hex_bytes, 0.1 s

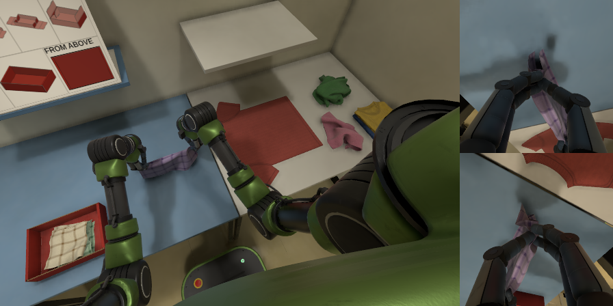R -140 731 459, 1 100 -1, 80 -1 -60, 0, tips 0 -11 144, 12 0 145, -12 0 145. L -324 733 375, 0 100 0, 5 0 100, 0, tips 0 11 143, 12 1 145, -12 2 144. Base. Camera 842, 0 86 50, 100 0 0

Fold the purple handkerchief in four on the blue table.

7E48418218028027E8FFF8008008008008008008008008007DD7B682C800800800FF0800800800800800800800800800800800800
